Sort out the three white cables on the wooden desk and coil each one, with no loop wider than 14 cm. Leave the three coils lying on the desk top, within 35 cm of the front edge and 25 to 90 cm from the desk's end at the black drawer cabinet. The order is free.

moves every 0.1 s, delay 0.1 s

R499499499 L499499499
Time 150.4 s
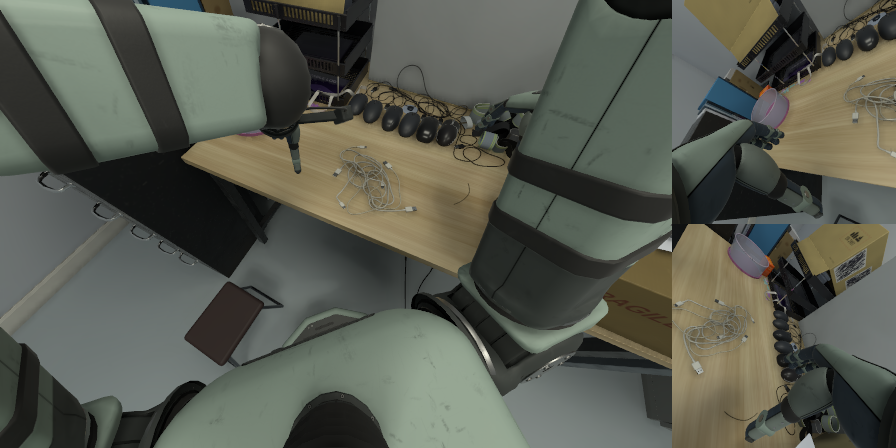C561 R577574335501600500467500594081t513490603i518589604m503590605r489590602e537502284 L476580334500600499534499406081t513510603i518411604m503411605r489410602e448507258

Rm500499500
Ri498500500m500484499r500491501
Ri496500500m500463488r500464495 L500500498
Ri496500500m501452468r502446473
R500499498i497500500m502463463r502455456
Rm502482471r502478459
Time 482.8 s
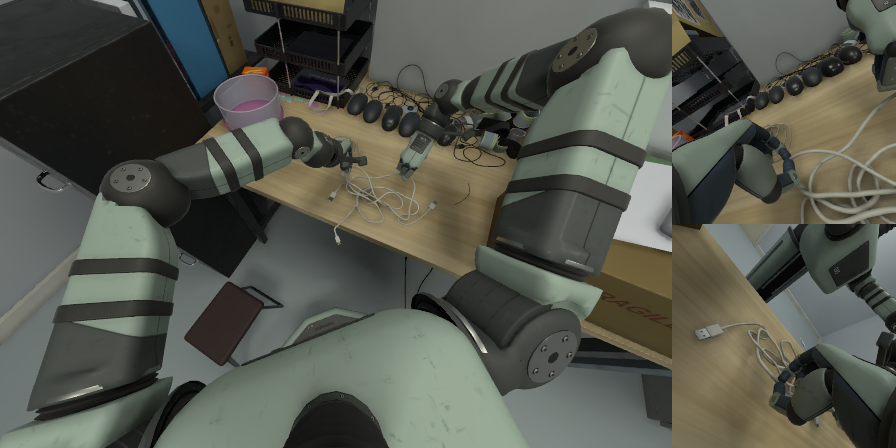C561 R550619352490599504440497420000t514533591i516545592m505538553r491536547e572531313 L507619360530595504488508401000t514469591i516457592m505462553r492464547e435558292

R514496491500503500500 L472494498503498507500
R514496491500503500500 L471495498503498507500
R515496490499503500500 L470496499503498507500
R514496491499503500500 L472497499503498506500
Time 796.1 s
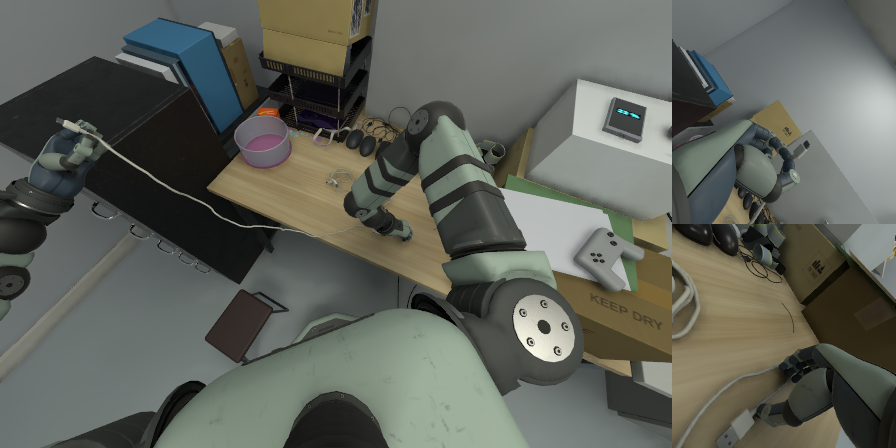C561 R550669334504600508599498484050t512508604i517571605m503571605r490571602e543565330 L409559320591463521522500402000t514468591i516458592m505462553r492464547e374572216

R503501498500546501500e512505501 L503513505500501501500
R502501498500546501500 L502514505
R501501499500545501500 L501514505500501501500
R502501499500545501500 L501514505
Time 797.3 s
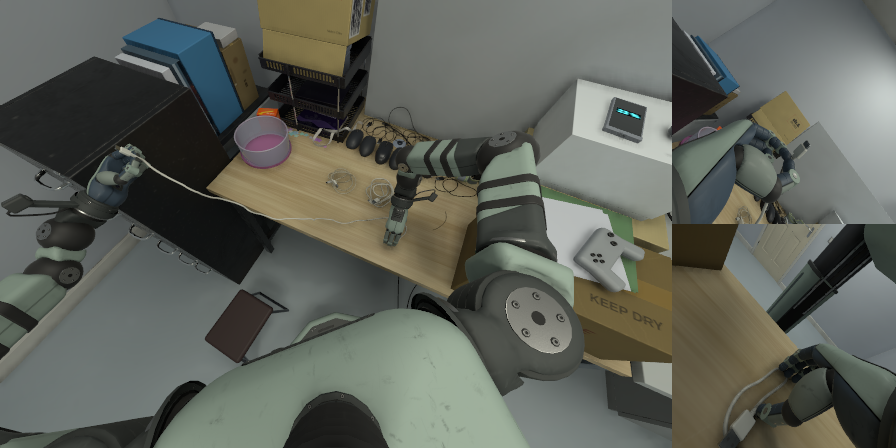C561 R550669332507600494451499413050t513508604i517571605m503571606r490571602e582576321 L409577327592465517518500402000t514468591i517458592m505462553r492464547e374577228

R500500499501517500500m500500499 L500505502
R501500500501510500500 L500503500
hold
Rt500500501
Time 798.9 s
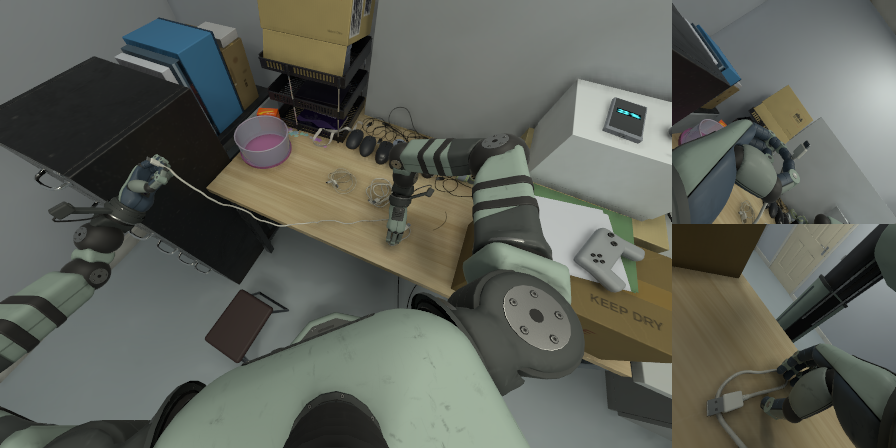C561 R550667332508600497481499402044t512512605i517568605m503569605r490569603e571573326 L416585329592466517518500402000t514468591i516458592m505462553r492464547e375580231

R501481499500489499500e488479504
R501480499500491500500e491479502
R501487499500495500500 Lt502485491
R500495499 Li503513490
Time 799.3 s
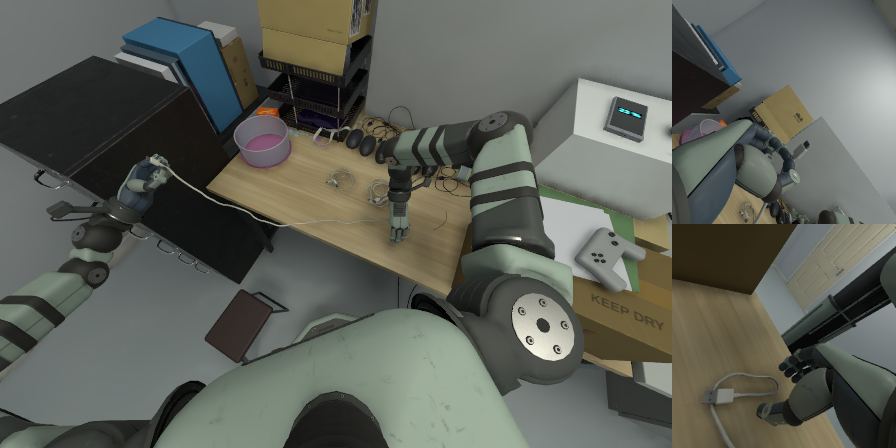C561 R550659332508600498496499400049t512509605i517570605m503571605r490571602e569565327 L415585329592466517518500402000t514469591i516458592m505462553r492464547e375580230

hold
Li503514489
Lt503484490
R501499499500498500500t501503500i500498500m500498500r500498500 L501499500
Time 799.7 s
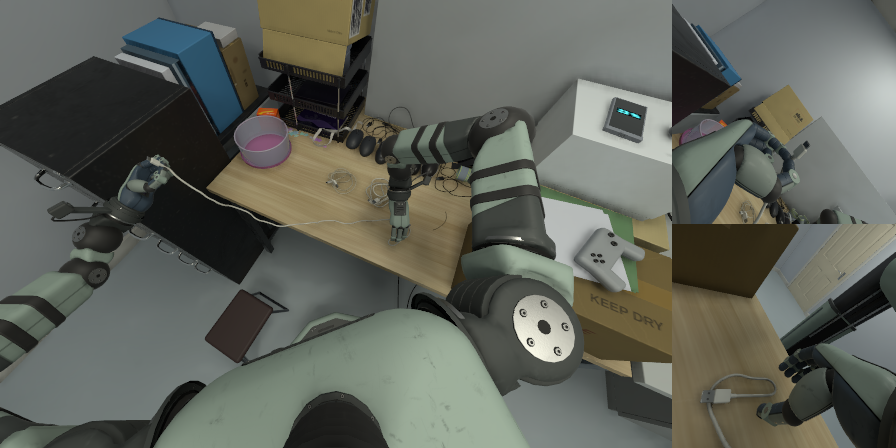C561 R550659332508600498496499400049t512509605i517570605m503571605r490571602e568565327 L415585329592466517518500402000t514468591i516458592m505462553r492464547e375580230

R501499499500486500500t501504500i500495500m500495500r500495500e481491504 L502497505
R500499500500473500500i500498500m500499500 L503495510500499501500
R499498501500462500500t501511499i500494500m500498500 L502494513500498502500
R500498500500456500500t500501500i500499500m500498500 L502494513500497502500
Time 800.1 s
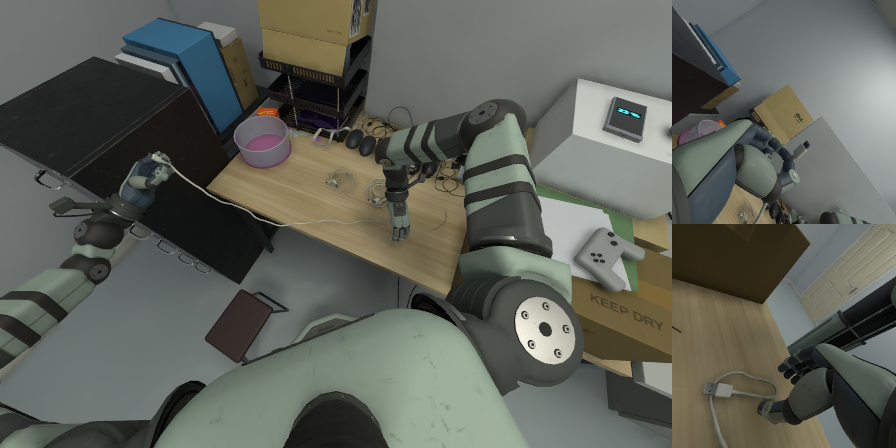C561 R550658333508600500523498403043t513512605i517567605m503568605r490567602e558561328 L416584332593467518519500402000t514468591i516458592m505462553r492464547e375580233

R500499500501450500500t500506499i500496500m500497500 L504494513499498502500
R500500500501446500500t499496500i500501500m500498500 L505493513499498502500
R500499500500445500500 L505494513500498501500
R500499500500444500500 L505494513500497501500
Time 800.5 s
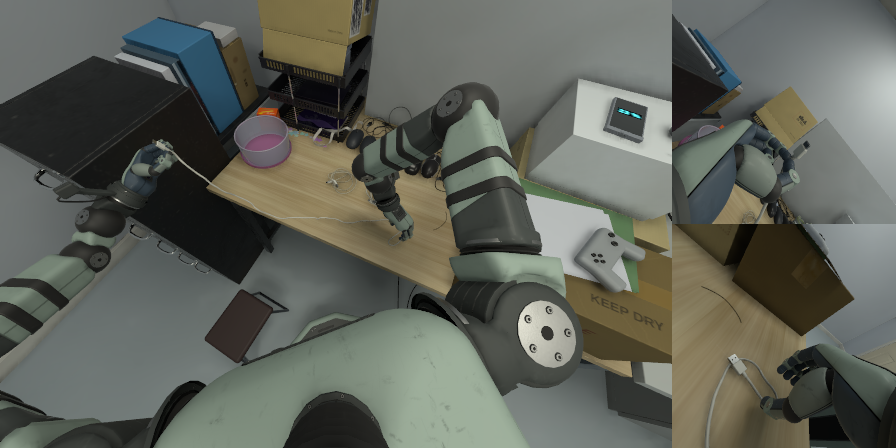C561 R550658334506600507584499446037t513516604i517565605m503566605r490566602e545554328 L418582338593470521522500402000t514468591i516458592m505462553r492464547e376579238

R499500500500444501500 L504494513500497502500
R499500500500444501500 L505494512499498502500
R500500500501444501500 L505495512499498502500
R500499500501446501500e501498500 L506495512500498502500
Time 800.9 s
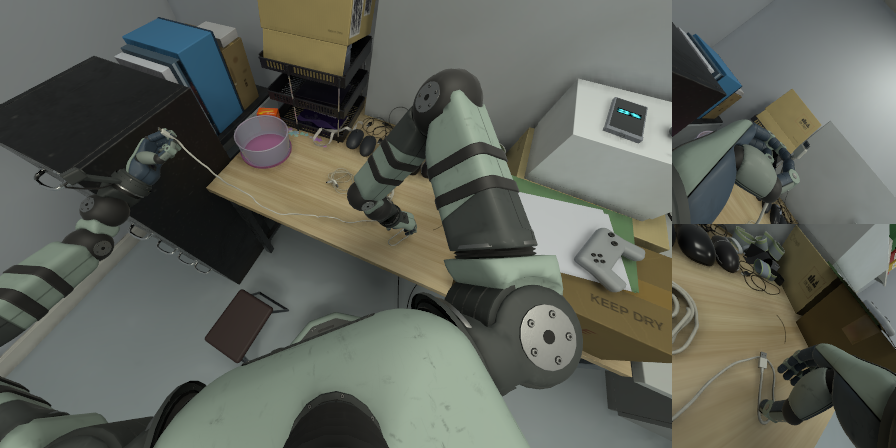C561 R549658334500600508599499516040t513513604i517566605m503566605r490566602e539551326 L419580344593471524525500403000t514468591i516458592m505462553r492464547e377578240

R500499499501449501500 L506495513500498502500
R500499499501454501500 L506494513500498502500
R500499500501464501500 L507494512499498501500
R501499500501473501500 L507494512499498501500
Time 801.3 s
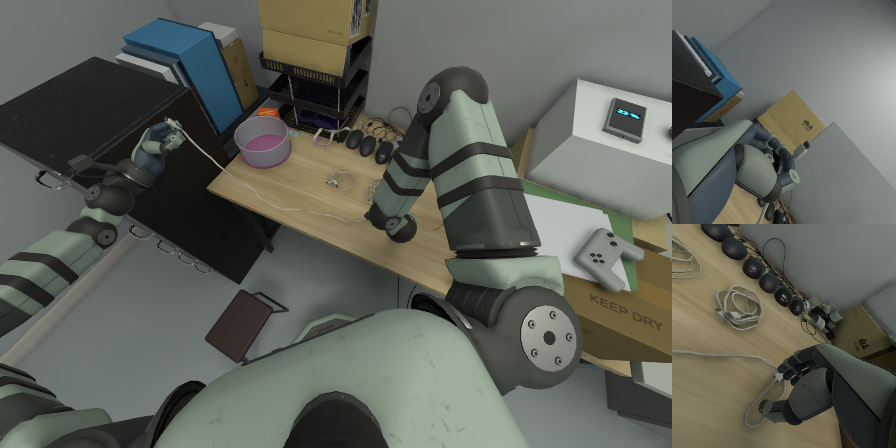C561 R549658334494600505555499583040t513513604i517566605m503566605r490566602e547549327 L421578350593474527528500404000t514468591i516458592m505462553r492464547e379576246

R501499500501480500500 L506495512500498501500
R501499499501483500500 L506495512500497501500
R500499500500486500500 L506495511
R500499500500488500500 L506495511500498501500
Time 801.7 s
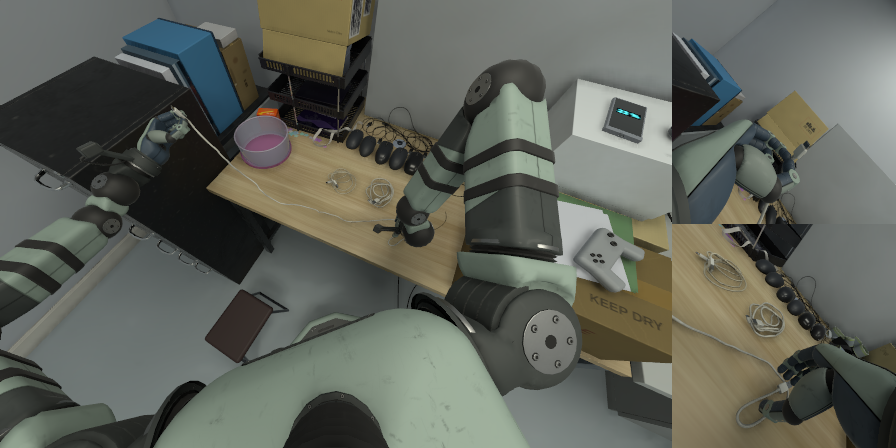C561 R549659334492600504529499596040t513513604i517566605m503566605r490566602e565547324 L423576356592476530531500405000t514468591i516458592m505462553r492464547e380576250

R500499500500488500500 L507495511500498501500
R501499499500488500500 L507495511500498501500
R501499499500487500500 L507495511499498501500
R500499499500485500500 L506496511499498501500
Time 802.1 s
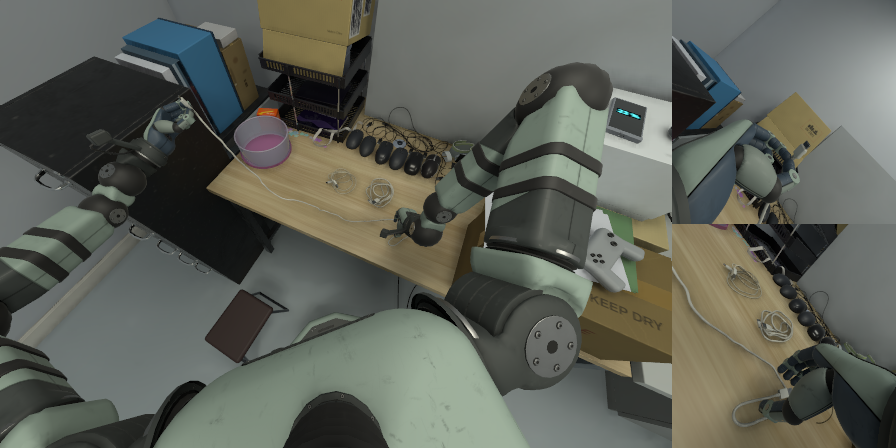C561 R549659334492600502512499599040t513513604i517566605m503566605r490566602e579547318 L426575361592477532533500406000t514468591i516458592m505462553r492464547e382574254

R500499500501481500500 L507496510500498501500
R501499500501477501500 L507495510500498501500
R501499499500468501500e525502482 L507495511500498501500
R501499499500458500500 L507496510500498500500
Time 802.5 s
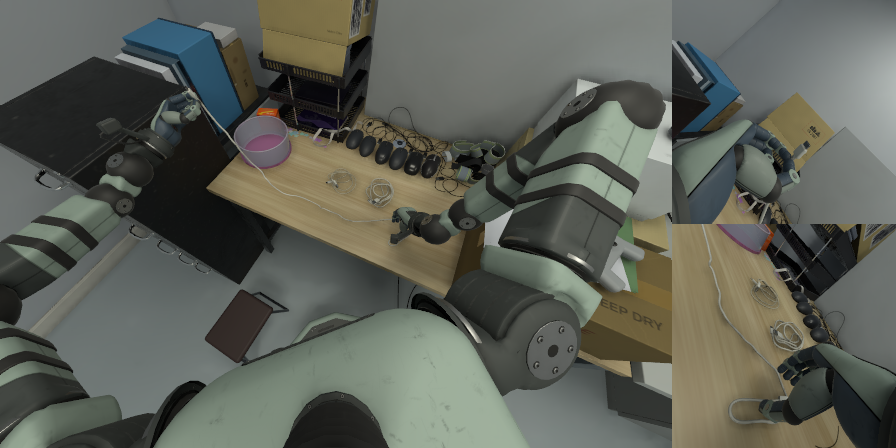C561 R549659334491600499482499598040t513513604i517566605m503566605r490566602e591548311 L428573366591479535536500407000t514468591i516458592m505462553r492464547e384574258

R501499499501450500500
R501499499501446500500 L500498501500499500500
R501500498500444500500
R502500498500443500500
